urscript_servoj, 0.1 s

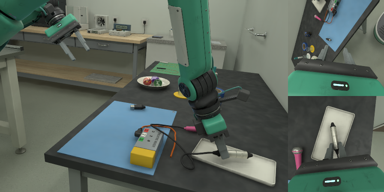R joints -39 144 -23 107 80 -21 -63, 487 -640 34, 18 -42 -89, -90 -43 2, 18. L joints 75 19 -63 106 -99 75 -66, 539 -102 216, 10 -63 -77, -51 63 -58, 50. Torso joints 579. Camera -86 -675 380, 84 41 -36, 46 -88 6
servoj([-0.6842, 2.5112, -0.3955, 1.8688, 1.4007, -0.3671, -1.0987]) # right
rq_move(214) # right
servoj([1.3148, 0.3270, -1.0999, 1.8439, -1.7317, 1.3114, -1.1441]) # left
rq_move(138) # left
set_torso([0.579])

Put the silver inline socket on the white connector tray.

servoj([-0.6836, 2.4930, -0.3782, 1.8622, 1.4083, -0.4002, -1.1137]) # right
rq_move(255) # right
servoj([1.3153, 0.3275, -1.0990, 1.8431, -1.7299, 1.3121, -1.1449]) # left
set_torso([0.578])
